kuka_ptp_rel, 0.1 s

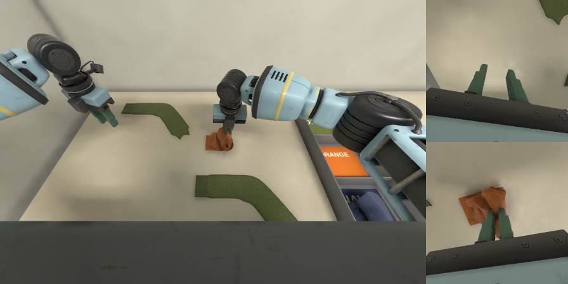R joints 102 15 -91 76 77 -83 65, 563 -57 879, 8 -2 -100, -4 -100 1, 8. L joints 103 56 -77 95 86 -95 19, 523 344 974, 1 -1 -100, -33 -94 1, 36. Torso joints 443. Base. Head 0 54. Camera 166 0 1346, 59 0 -81, 0 -100 0

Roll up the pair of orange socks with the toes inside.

R: GRIP(4.2)
